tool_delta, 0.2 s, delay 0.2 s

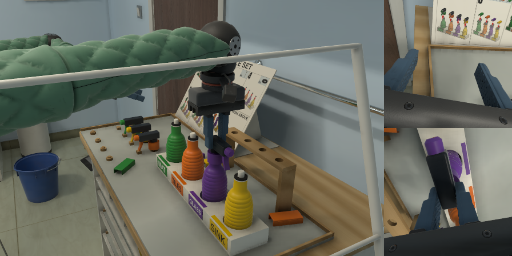R 50 313 689, 0 100 0, -91 0 -42, 21. L -199 382 1267, 89 41 21, 23 0 -97, 78. Base. Camera 498, 0 38 93, 100 0 0

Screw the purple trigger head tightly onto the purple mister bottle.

R501501501500500399479 L494603490500500500500 B500500500
